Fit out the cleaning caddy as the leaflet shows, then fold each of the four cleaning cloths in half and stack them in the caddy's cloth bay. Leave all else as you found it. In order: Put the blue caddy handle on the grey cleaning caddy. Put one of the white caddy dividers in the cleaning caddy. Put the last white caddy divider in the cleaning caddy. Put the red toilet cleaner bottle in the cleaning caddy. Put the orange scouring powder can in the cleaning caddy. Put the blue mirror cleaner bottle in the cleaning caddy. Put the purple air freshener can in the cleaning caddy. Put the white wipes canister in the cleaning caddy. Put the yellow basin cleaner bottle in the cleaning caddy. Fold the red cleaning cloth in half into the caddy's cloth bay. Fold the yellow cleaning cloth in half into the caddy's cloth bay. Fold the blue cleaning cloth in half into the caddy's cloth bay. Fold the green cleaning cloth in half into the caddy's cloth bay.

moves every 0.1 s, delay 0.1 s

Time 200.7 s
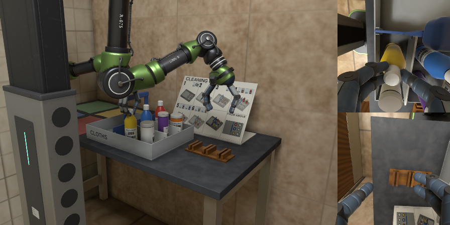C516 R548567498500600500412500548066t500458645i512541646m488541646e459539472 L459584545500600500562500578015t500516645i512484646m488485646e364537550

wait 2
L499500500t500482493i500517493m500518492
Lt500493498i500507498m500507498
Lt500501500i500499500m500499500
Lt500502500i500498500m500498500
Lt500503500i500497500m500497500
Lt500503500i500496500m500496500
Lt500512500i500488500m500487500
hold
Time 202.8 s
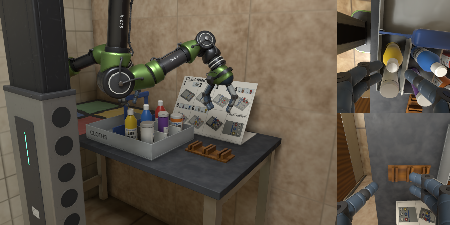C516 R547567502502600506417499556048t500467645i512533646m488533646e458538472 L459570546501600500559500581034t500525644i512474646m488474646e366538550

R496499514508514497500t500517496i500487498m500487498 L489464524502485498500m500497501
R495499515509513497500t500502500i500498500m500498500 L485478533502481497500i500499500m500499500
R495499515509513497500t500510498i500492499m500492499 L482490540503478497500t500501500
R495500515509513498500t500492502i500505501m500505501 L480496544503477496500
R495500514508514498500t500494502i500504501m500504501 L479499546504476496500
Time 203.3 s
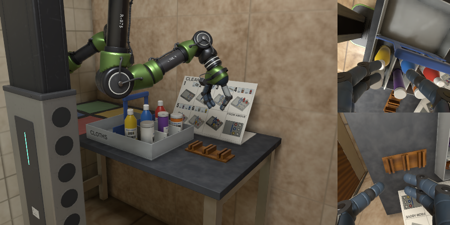C516 R546567508509598517429494571029t500478643i512524645m488524645e458538470 L454558558504600502537496593040t500529646i512472647m488472647e367538548

R496500514508514497500 L479500546504476496500
R496500514508514497500 L481500545504476495500
R496499514509513497500 L482501543504476495500
R496499514509513497500 L486503538503476495500
R495499514509513497500 L490505533502476494500
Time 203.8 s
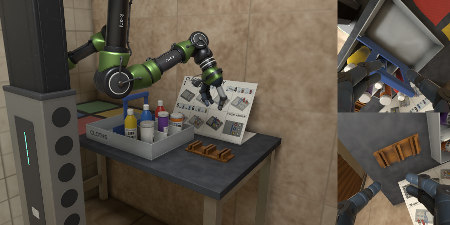C516 R545567514517595526444487582040t500471646i512528646m488528646e457538469 L446558577509599509503491600040t500529646i512472647m488472647e362537543

R496500514508513498500 L495508526501476493500
R495500514509513499500 L498509522501476493500
R495499513509513500500 L500510520500476493500
R495499511510513501500 L501509520500476493500
R495498510510512502500 L501510519500476492500
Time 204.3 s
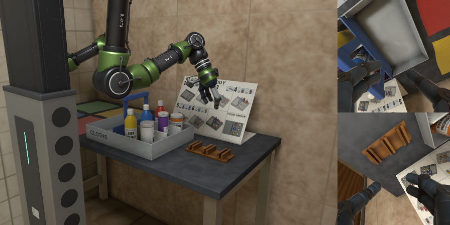C516 R543567521525590534462477590041t500471646i512528646m488528646e457538467 L445562588515598514465492593040t500529646i512472647m488472647e365537540

R494498509510512502500 L501510519500476492500
R494498508510512503500 L501510519500477492500
R493498508510512503500 L501509519500477492500
R494498508511512504500 L500510519500477492500
R493498508511511504500 L500510519500476493500
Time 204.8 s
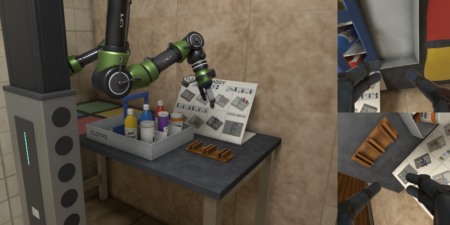C516 R541566525529586543479462590041t500471646i512528646m488528646e456538467 L445566597521596520435498576040t500529646i512472647m488472647e370538540

R494498507511511504500 L500510519500476493500
R493499507511511504500 L501510519500476493500
R494498508511512503500 L501509518500477492500
R493498508510512503500 L501509518500477491500
R494498508510512503500 L500509516499477491500
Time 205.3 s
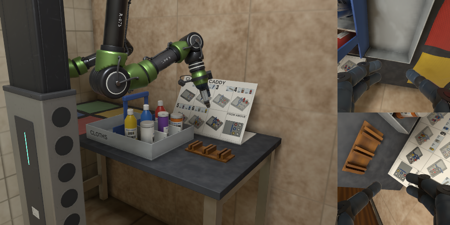C516 R539565529532580550496448585041t500471646i512528646m488528646e455537466 L446571605523594527414507550040t500529646i512472647m488472647e375539541

R493498508511511504500 L500508514498478490500
R494498508511511504500 L499508511497478489500
R493498508511512504500 L499507509497479488500
R493498508511512503500 L498507508497479487500
R493498508511512503500 L499507508497479487500
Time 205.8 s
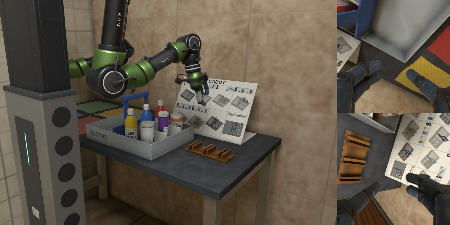C516 R537565532537575556512437577041t500471646i512528646m488528646e453537464 L446574610528591531405521523040t500529646i512472647m488472647e377539542

R493498508511511503500 L499507508497479487500
R493498508511511504500 L499507508496479487500
R493498508511511504500 L499507508496479487500
R494498508510512504500 L499507508496479487500
R493498508510512504500 L499507508497479488500
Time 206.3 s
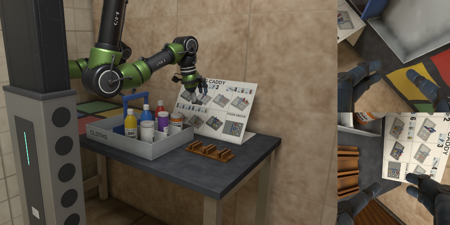C516 R534564536543568560527427563041t500471646i512528646m488528646e450536462 L446577614534587536408539493040t500529646i512472647m488472647e378539541

R492498507510512504500 L499507508497479488500
R491498506509511505500 L499507508497479487500
R490498506508511506500 L499507508496479487500
R488498506507511508500 L499507508496479487500
R487498505506511510500 L499507508496480488500
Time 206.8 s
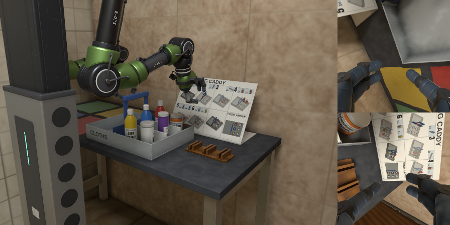C516 R531563539549563560544423546041t500471646i512528646m488528646e449535458 L446580618537582544426555462040t500529646i512472647m488472647e378539540

R486497505505510511500 L500505507495480488500
R486497504505510511500 L500504506493479489500
R485497504505510511500 L500502506491479490500
R485498504505511511500 L500501505490479491500
R485498504505511511500 L500500505489480492500
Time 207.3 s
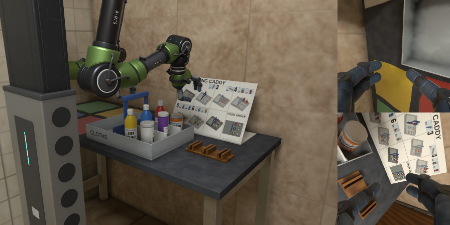C516 R525562541548567557562428532041t500471646i512528646m488528646e449535457 L446582621536580547450559437040t500529646i512472647m488472647e379539541

R485498504505511511500 L500500505489480492500
R485497504505510511500 L499500505489480492500
R485497504505510511500 L500501504489480492500
R485497504505510511500 L500500504489480492500
R485498504505511511500 L500500504489479492500
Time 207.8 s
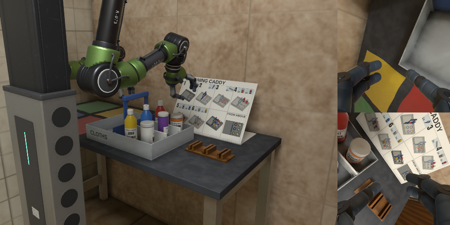C516 R519561543546570555576437517041t500471646i512528646m488528646e449535456 L447582623532584544478552417040t500529646i512472647m488472647e382539544

R486498504505511511500 L499500505489479492500
R486498504504511511500 L499500505489479492500
R485497504504510511500 L500500505489480491500
R484497503503510511500 L500500505489480491500
R484497502502511511500 L500500504489479492500
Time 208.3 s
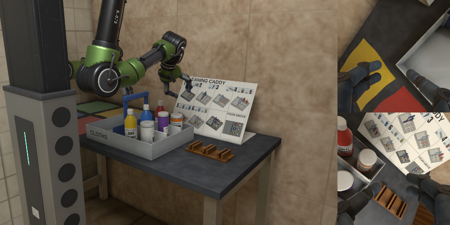C516 R513561545542574552586450501041t500471646i512528646m488528646e450534454 L447583625530587540510539408040t500529646i512472647m488472647e384539546

R484498501500511511500 L499500504489479494500
R483498500499511511500 L499500503489478495500
R483498500498511511500 L499500502490478496500
R482498500497511511500 L500499502490478497500
R482498500497511511500 L500499502490478498500
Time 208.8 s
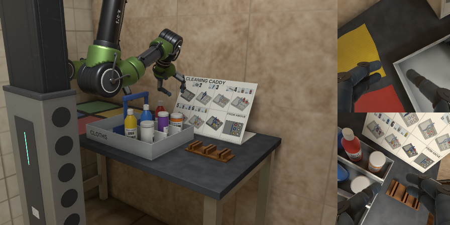C516 R507560545539581545592462488041t500471646i512528646m488528646e451534453 L446583627525590535538524411040t500529646i512472647m488472647e384539548

R482498500497511511500 L500499502490478498500
R483498500497512511500 L499499502490477498500
R483498499497512511500 L499499502490477498500
R483498499497512511500 L498499502490477498500
R482498499497511511500 L499499502490478498500
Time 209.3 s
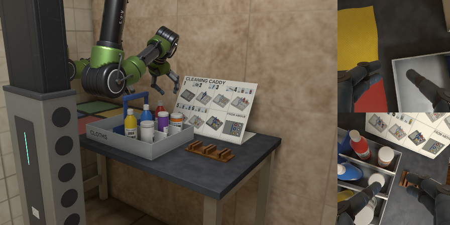C516 R499560545531589534593478472041t500471646i512528646m488528646e454535453 L446583628516595527568509427040t500529646i512472647m488472647e385539550

R483498499497511510500 L499499502491479498500
R488499499498507508500 L500499501494485498500
R493499499
hold
L499499499
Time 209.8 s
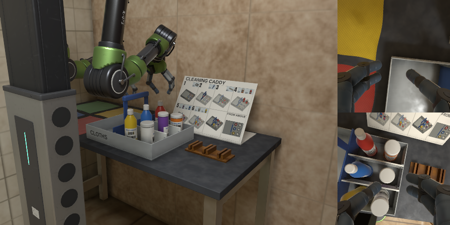C516 R494560545525592528592486464041t500471646i512528646m488528646e456535453 L446583629514597522581502442040t500529646i512472647m488472647e386539550

L499499499500500500500
hold
R497500499499502502500 L499499500498496500500
R492499500498506505500 L499499501495489499500
R487499500498509507500 L499499501493484499500
R486498500498509508500 L499499501492483499500
R488499499498508507500 L499499501493485499500
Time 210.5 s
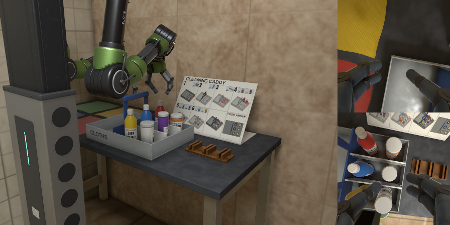C516 R492559545522594525590490458041t500471646i512528646m488528646e457535453 L446583629512598518588498452040t500529646i512472647m488472647e386539551

R491499499498506506500 L499499501495488499500
R494499499499504504500 L499500500497492499500
R496499499
hold
hold
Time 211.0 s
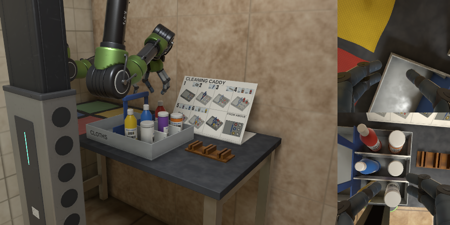C516 R489559545517596522588495452041t500471646i512528646m488528646e457535453 L446583629511598514593495464040t500529646i512472647m488472647e386539551

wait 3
L500499499
hold
hold
L500499499 B500502499
B499508496
B499516492
B498526488
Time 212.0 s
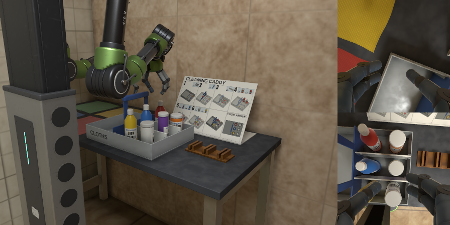C516 R488559545517596522588496452041t500471646i512528646m488528646e456535453 L446583629511598514593495464040t500529646i512472647m488472647e385539552

B497535485
B496543481
B497549477
B497556474
B496561472
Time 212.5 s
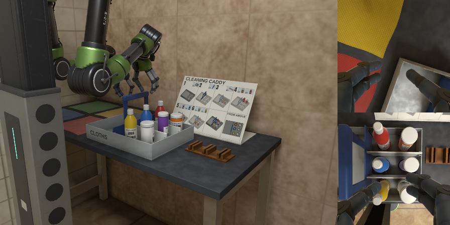C516 R474559552519596521584495446041t500471646i512528646m488528646e433535464 L437583639512598513591495458040t500529646i512472647m488472647e370539568

B496565470
B496567469
B496570468
B496570468
B496569468
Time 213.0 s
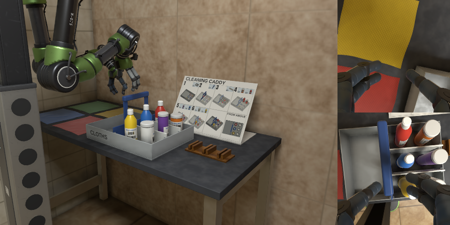C516 R454559564520596519578495438041t500471646i512528646m488528646e408535479 L427583654513598512586495449040t500529646i512472647m488472647e354539587

B496567469
B496564470
B496560472
B496554475
B497548478
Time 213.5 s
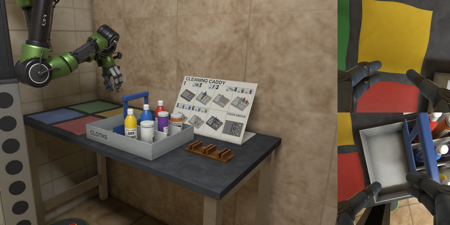C516 R432559581523596516570495429041t500471646i512528646m488528646e374535503 L415583674514598510579495439040t500529646i512472647m488472647e335539618

B497540481
B498532485
B498524489
B499515493
hold
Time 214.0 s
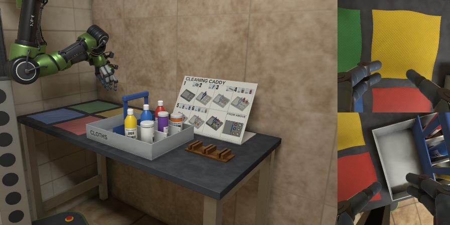C516 R423559590523596515566495425041t500471646i512528646m488528646e362535514 L411583684515598509576495435040t500529646i512472647m488472647e328539630

hold
hold
hold
hold
hold
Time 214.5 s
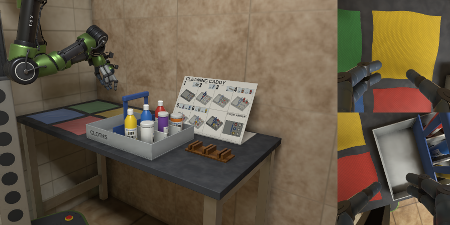C516 R423559590523596515566496425041t500471646i512528646m488528646e362535514 L412583683515598509576495435040t500529646i512472647m488472647e328539631

hold
hold
hold
hold
hold
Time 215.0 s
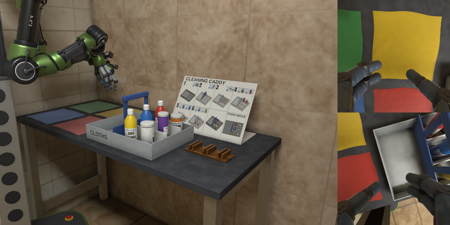C516 R423559590523596515566495425041t500471646i512528646m488528646e362535514 L411583684515598509576495435040t500529646i512472647m488472647e328539631

hold
hold
R491504501499499501500 L497502494
R483510503498498502500 L496505488499500501500
R470518506497497504500 L494509478498499502500
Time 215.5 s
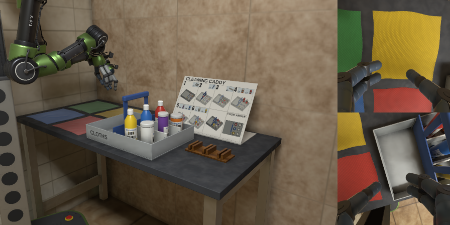C516 R422560591523596514567495426041t500471646i512528646m488528646e362535513 L411583683515598509576495435040t500529646i512472647m488472647e327539630

R461524508497497505500 L493512472498499503500
R455527509496496506500 L492515467498499504500
R453528510496496506500 L491515466498500504500
R453529510496495506500 L491516466497499504500
R453529511496496506500 L491515467497499504500
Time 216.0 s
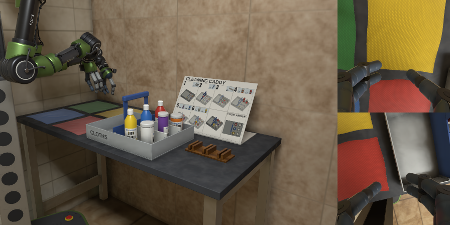C516 R405570594515598509571496429041t500471646i512528646m488528646e366533504 L408589671510599507576497436040t500529646i512472647m488472647e322539625

R453529511496495507500 L491516467497499504500
R453529511496496507500 L491516467497499504500
R453529511496495507500 L491516466
R453530511496496506500 L491516466498500503500
R455531512497496506500 L491517467498500503500
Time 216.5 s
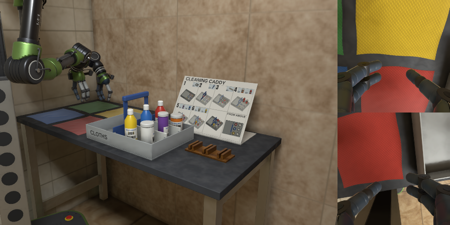C516 R388581598507600504575497434041t500471646i512528646m488528646e373534502 L405595659504600503578498437040t500529646i512472647m488472647e316539622

R459534512497497506500 L492519470497499504500
R466539512 L492523476
R473544512499498503500 L493528483
R481549511 L494533490
R486551509 L496535494
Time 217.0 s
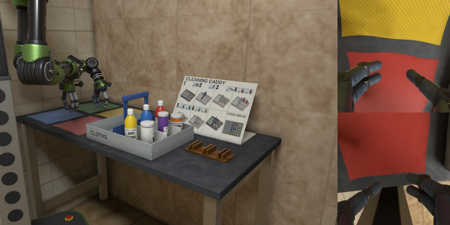C516 R371598603501600500578499437041t500471646i512528646m488528646e382536507 L402605647500600500578500438040t500529646i512472647m488472647e311538620

R492548505 L498532497
R496542503 L499528498
R499533501 L499522499
R499525500 L499516499
R499515499 L499509500
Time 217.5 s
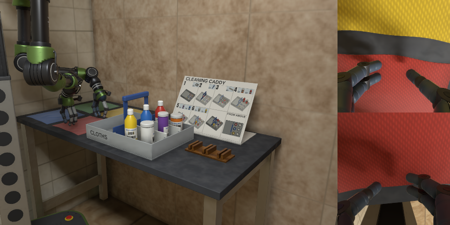C516 R368617606500600500578500438041t500471646i512528646m488528646e382537512 L401617646500600500578500438040t500529646i512472647m488472647e312538621

R499507499
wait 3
L500500499
hold
R501500499
hold
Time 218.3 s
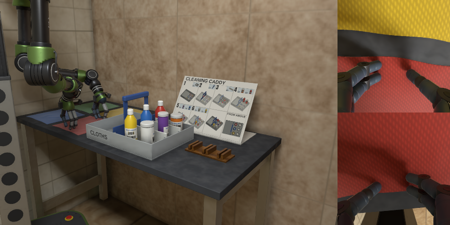C516 R368619605500600500578500438041t500471646i512528646m488528646e382537512 L401619646500600500578500438040t500529646i512472647m488472647e313539621

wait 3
L499500500
R499501500 L499501500
R499502500 L499502500
R499503500 L500503500
R499503499 L500503500
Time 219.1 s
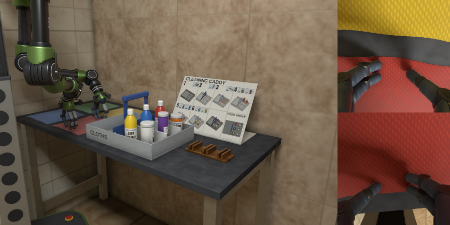C516 R368620605500600500578500438041t500471646i512528646m488528646e382537512 L401620646500600500578500438040t500529646i512472647m488472647e313539621

R500503499 L500503499
R500503500 L499503499
R500503500 L499504499
L499503499
hold
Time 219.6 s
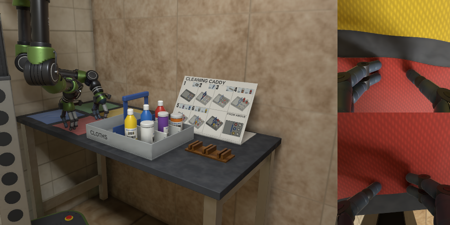C516 R368620605500600500578500438041t500471646i512528646m488528646e382537513 L401620646500600500578500438040t500529646i512472646m488472647e313538621

R500502499
L499502500
Ri500500501
hold
Rm500501501
Rm500501501 Lm500499500
Rt500504500i500496501m500497501 Lt500495500i500503501m500504500
Rt500505500i500495500m500495500 Li500504500m500505500
Rt500505500i500495500 Lt500495500
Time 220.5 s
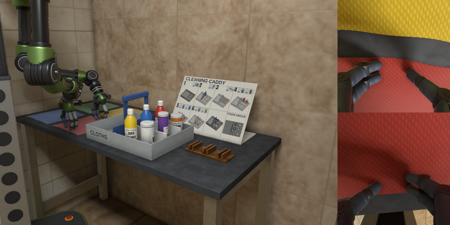C516 R369620605501600500578499438040t500471646i512528647m488528647e382537513 L401620646500600500578500438040t500529646i512472646m488472646e313539621

R499502500t500505500i500494500m500494500 Lt500495500i500505500m500505500
Rt500505500 Lt500495500m500505500
Rt500505500i500499500 Lt500495500
Rt500505500m500499500 Lt500494500i500505500m500506500
Rt500505500m500499499 Lt500494500i500506500m500501500
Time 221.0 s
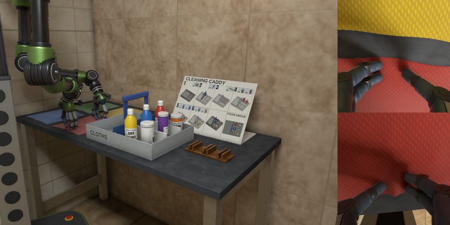C516 R369620605501600500578499438031t500479646i512526647m488526647e382537513 L401620646500600501578501438030t500521646i512473647m488474647e313539621

R499501500t500505500 Lt500494500
Rt500505500 Lt500494500i500501500
R499502500t500506500m500499500 L500502499t500494500
Rt500506500 Lt500494500
Rt500506500i500499500 L500502499t500494500
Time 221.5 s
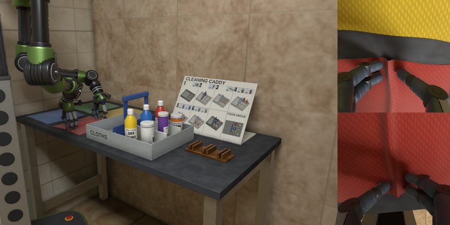C516 R368620605501600500578499438023t500487646i512528647m488526647e382537513 L401620646500600501578501438021t500512646i512473647m488474647e313539621

Rt500506500 L500502499t500494500
Rt500506500 Lt500494500
Rt500506500 Lt500494499
Rt500507500 Lt500494497i500506499m500506499
Rt500507497i500494499m500495499 Lt500485491i500515496m500515496
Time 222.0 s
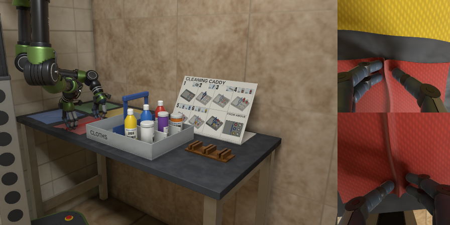C516 R368620606500600500578500438018t500493646i512528647m488527647e382537513 L401620646500600500578500438014t500505646i512473647m488474647e313539621

R501503498t500516490i500486496m500486496 Lt500479486i500522493m500522493
Rt500525484i500478493m500478493 Lt500480486i500522492m500521492
Rt500522485i500478493m500479493 Lt500484490i500517494
Rt500516489 L500501499m500516494
R499501500t500516490
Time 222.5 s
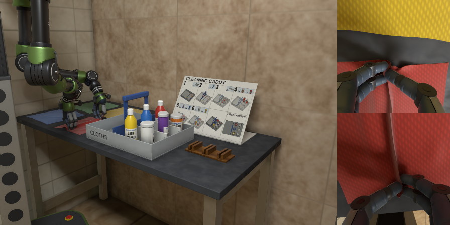C516 R369621605500600500578500438000t500505640i512518645m488518644e382537513 L401621646500600500578500438000t500494640i512483644m488483645e313539621

R499502500m500484495 L499502500t500485490
Li500516494
hold
Rt500516489i500484494m500483494
L499503500
hold
hold
L499502500
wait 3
L499503500
hold
hold
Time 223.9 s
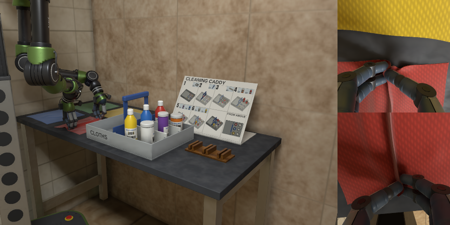C516 R369621605500600500578500438000t500506640i512518645m488518645e382537513 L401621646500600500578500438000t500494640i512483645m488483645e313539622

L499502500
hold
hold
hold
L499503500
hold
hold
L499502500
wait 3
R499497500 L500497499
R498490501 L501490499
R497480502 L502480498
R496471503500501500500 L503471497
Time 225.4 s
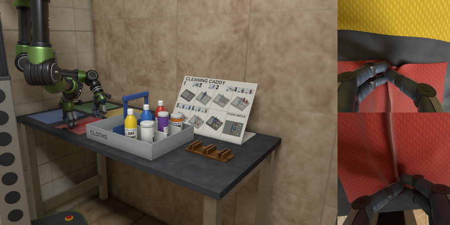C516 R368619606500600500578500438000t500506640i512518645m488517645e382537513 L401619646500600500578500438000t500494640i512483645m488483645e313539621

R495467502 L502466496m500517494
R496465502 L502464497500501500500
R496464502 L502464498
R497464502 L502464498
R498464501 L502465498
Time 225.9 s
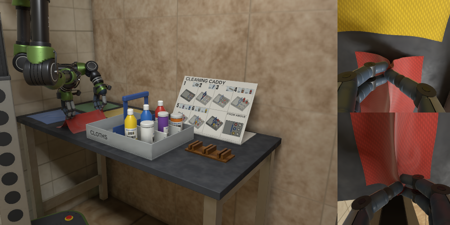C516 R367605607500600500578500437000t500506640i512518645m488517645e383537510 L403605645500600500578500437000t500494640i512483645m488483645e311538621

R499465500 L502465498
R501465499 L503465498499500500500
R504466498499500499500 L505465497499500499500
R507467497498500498500 L508466496498500498500
R510468496497500497500 L510468495498500497500
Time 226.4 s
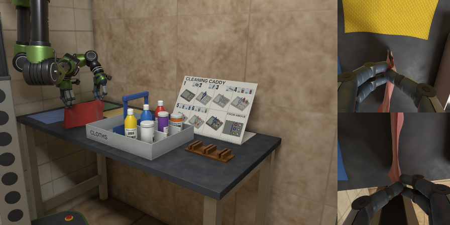C516 R368590606501600499578499437000t500506640i512518645m488517645e383536510 L405589644501600499578498437000t500494640i512483645m488484645e311538621

R510471496497500497500 L511471495497500497500
R510475496497500497500 L510475495
R508481497 L509480496498500498500
R506486497499500498500 L506486497
R503492498 L504492498
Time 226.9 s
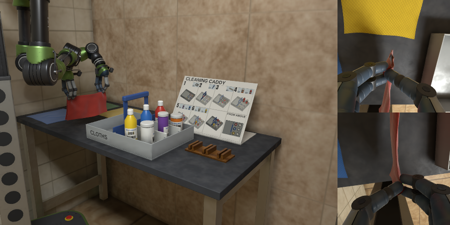C516 R372580605504600496578494437000t500506640i512518645m488517645e382537511 L409580642504600496578494437000t500494640i512483645m488484645e314539622

R501496499499500499500 L501496499
hold
hold
hold
hold
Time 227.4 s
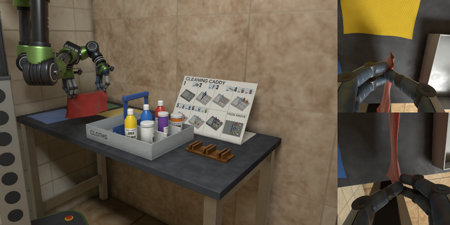C516 R372579605505600495578493437000t500506640i512518645m488517645e382537512 L409579642505600496578493437000t500494640i512483645m488484645e314539623

hold
hold
hold
hold
hold
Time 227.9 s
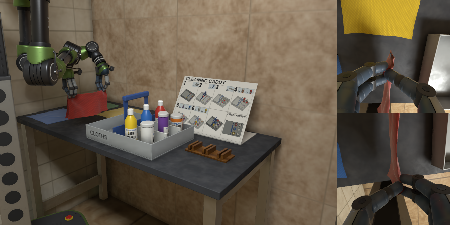C516 R372579605505600495577493437000t500506640i512518645m488517645e382537512 L409579642505600496578493437000t500494640i512483645m488484645e314539623

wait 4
R505498496500500499500 L505498497499500498500
R511496493499500498500 L511496494498500497500
R521494489498500497500 L520492490496500495500
R528492486498500497500 L527490487495500494500
R532491484497500496500 L531488485494500492500
R534490483497500496500 L533489483494500492500
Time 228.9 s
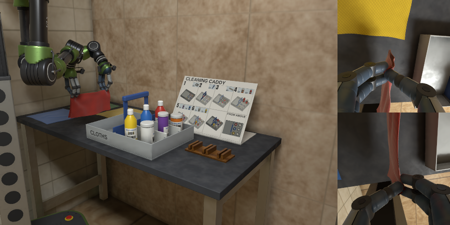C516 R380577602508600494577490437000t500506640i512518645m488517645e379536510 L416576639510599491577487438000t500494640i512483645m488484645e318539624

R534490482497500495500 L533488483494500492500
R534490482497500495500 L533488483493500492500
R533491482496499495500 L532489483493499492500
R533493481496499495500 L531491482493499491500
R532495479495500495500 L531494480493500491500
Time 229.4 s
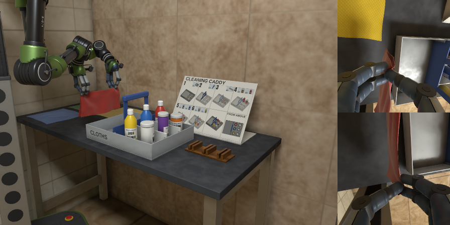C516 R394573594514599490577483438000t500506640i512518645m488517645e374536510 L431572632521596482575473440000t500494640i512483645m488484645e325539627

R531498477495500494500i500484494 L530496478493500490500
R529500476495500494500 L529498477492500490500
R527503476495500494500 L526501477492500490500
R522510480495500494500 L521508481493500491500
R516517485496500494500 L515516486494500492500
